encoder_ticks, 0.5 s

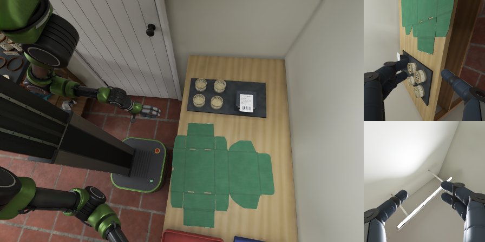R joints 29 4 108 -60 28 0, 594 -325 1352, 55 62 56, -65 74 -17, 58, tips 0 -38 146, 12 37 146, -12 37 146. L joints 0 -53 134 0 -63 0, 282 220 966, 84 0 -54, -54 0 -84, 59, tips 0 38 146, 12 -37 147, -12 -37 147. Torso joints 752. Base. Camera 565 -126 1881, -13 33 -93, 99 15 -9
2375,2088,3279,1362,2363,2044,58,0,-38,146,12,37,146,-12,37,146,2044,1440,3571,2046,1329,2053,59,0,38,146,12,-37,147,-12,-37,147,752,0,0,2048

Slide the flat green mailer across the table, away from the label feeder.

2206,2070,3180,1474,1948,1516,59,0,-38,145,12,38,146,-12,38,146,2045,1440,3571,2046,1329,2052,59,0,39,145,12,-37,146,-12,-37,146,752,0,0,2048
